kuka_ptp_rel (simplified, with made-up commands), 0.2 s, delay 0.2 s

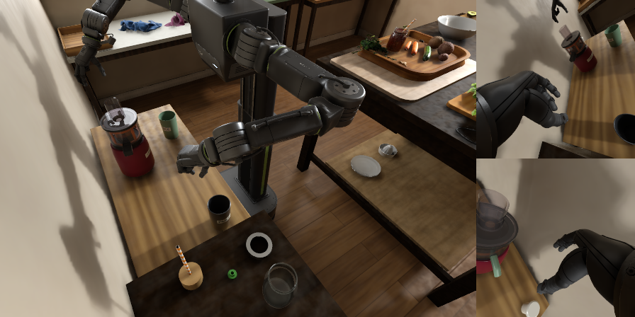R joints 116 65 -123 117 75 -44 35, 512 -233 369, 0 1 -100, 92 40 1, 72, tips 12 -3 105, 20 81 106, 6 82 106, -9 34 56, -18 33 50. L joints 107 105 -108 112 122 -62 -57, 373 399 370, 8 -12 -99, -56 81 -14, 21, tips 12 -16 104, 17 -61 105, 4 -38 98, -8 -34 55, -18 -33 50. Torso joints 835. Base. Camera 501 835 887, -35 -58 -73, -86 51 0

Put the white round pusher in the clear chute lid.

R: PTP_REL {A1 -7.00, A2 0.44, A3 0.39, A4 -5.11, A5 -1.80, A6 6.07, A7 -3.12}
R: GRIP(72.0)
L: GRIP(20.3)
